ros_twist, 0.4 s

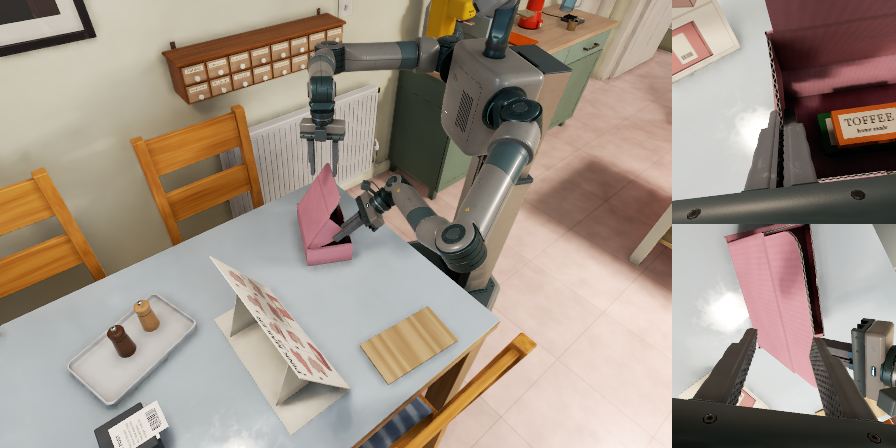R 603 84 306, 1 13 -99, -93 38 4, 57. L 585 194 118, 74 -3 -68, -4 -100 0, 2. Base. Camera 834 1105 1100, -19 -69 -70, -97 24 2

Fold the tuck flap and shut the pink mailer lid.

right_twist: {linear: {x: 0.055, y: 0.051, z: -0.064}, angular: {x: -0.06, y: 0.12, z: 0.58}}
right_gripper: {position: 0.060}
left_twist: {linear: {x: 0.000, y: 0.001, z: 0.000}, angular: {x: 0.00, y: 0.00, z: 0.00}}
left_gripper: {position: 0.000}
cmd_vel: {linear: {x: 0.000, y: 0.000}, angular: {z: 0.000}}
